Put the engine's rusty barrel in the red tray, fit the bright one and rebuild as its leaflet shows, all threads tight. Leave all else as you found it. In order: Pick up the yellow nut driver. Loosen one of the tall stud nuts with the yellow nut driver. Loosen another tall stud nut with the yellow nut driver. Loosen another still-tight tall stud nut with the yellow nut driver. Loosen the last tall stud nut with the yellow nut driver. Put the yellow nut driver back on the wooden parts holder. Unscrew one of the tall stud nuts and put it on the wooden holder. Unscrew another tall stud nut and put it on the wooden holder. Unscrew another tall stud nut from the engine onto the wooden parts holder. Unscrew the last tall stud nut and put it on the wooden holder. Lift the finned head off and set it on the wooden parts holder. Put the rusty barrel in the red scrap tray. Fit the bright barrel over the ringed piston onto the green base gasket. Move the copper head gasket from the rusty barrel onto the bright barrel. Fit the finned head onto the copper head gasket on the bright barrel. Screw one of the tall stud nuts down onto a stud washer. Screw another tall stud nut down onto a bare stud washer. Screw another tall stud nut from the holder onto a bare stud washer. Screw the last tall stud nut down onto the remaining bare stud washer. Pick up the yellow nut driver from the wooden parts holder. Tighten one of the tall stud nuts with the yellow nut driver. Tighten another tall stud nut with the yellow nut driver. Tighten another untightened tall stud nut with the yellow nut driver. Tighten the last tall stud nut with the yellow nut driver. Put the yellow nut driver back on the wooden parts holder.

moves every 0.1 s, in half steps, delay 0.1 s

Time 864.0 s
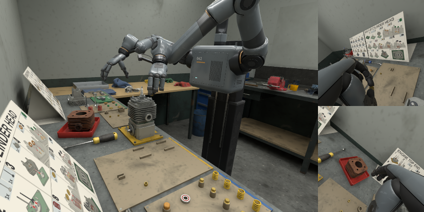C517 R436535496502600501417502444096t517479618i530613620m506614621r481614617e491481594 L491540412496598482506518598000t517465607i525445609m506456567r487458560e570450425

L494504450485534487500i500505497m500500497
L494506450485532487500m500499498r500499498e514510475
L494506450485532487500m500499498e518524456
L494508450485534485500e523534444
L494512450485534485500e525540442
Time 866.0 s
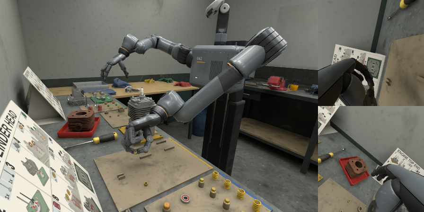C517 R436535496502600501417502444096t517479618i530613620m506614621r481614617e491481594 L479577368494576435596521516000t517465607i525446609m506455563r486457557e580492394

L493542485496514494500
L497536492
L500534500500502500500t501497498i500503498
L500530500t500498499i500502499m500501502r500501501
L500520500m500501503r500501502
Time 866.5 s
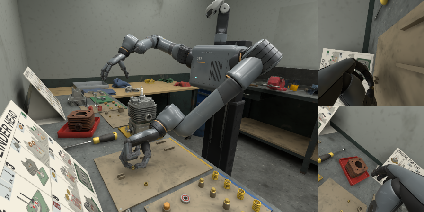C517 R436535496502600501417502444096t517479618i530613620m506614621r481614617e491481594 L478589365491574434598518507000t517466607i525446609m506455564r486457557e578502394

L500510502m500501504r500501503
hold
hold
L500500500496500500500
L500502500494500502500
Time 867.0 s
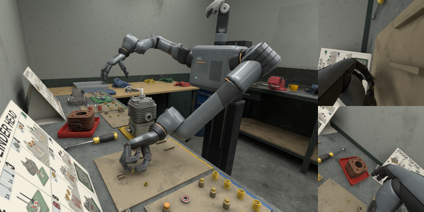C517 R436535496502600501417502444096t517479618i530613620m506614621r481614617e491481594 L478590365491574434598518506000t517466607i525446609m506456568r487458560e578503394

L500506500492500503500e490504503
L500504500492500501500e490504503
L500502500492500501500e492504503
L500504502492500501500e494508502
hold
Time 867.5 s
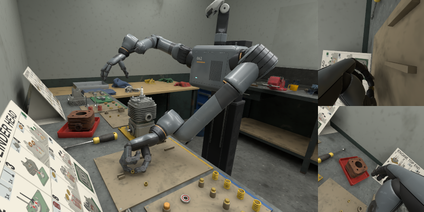C517 R436535496502600501417502444096t517479618i530613620m506614621r481614617e491481594 L478591365490568428598520505000t516466607i525446609m506456568r487458560e576504395

hold
hold
L502500500
L502506500
L500510500
L500508500
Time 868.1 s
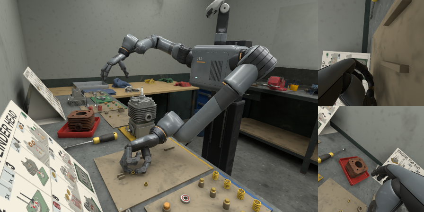C517 R436535496502600501417502444096t517479618i530613620m506614621r481614617e491481594 L478592365490568427598520505000t516466607i525446609m506456568r487458560e576506395

L500500500t501497499m500500501r500500501
Li500503499
Lm500499500
Lm500500499r500500499
hold
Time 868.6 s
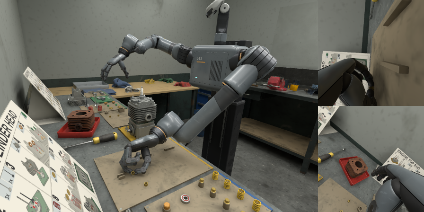C517 R436535496502600501417502444096t517479618i530613620m506614621r481614617e491481594 L478592365490568428598520505000t517466607i525446609m506456568r487458561e576506395

hold
Lt501498499i500502498
L500506500m500500501r500500501
L500510500
L500500500t501497499
Li500503499m500500499
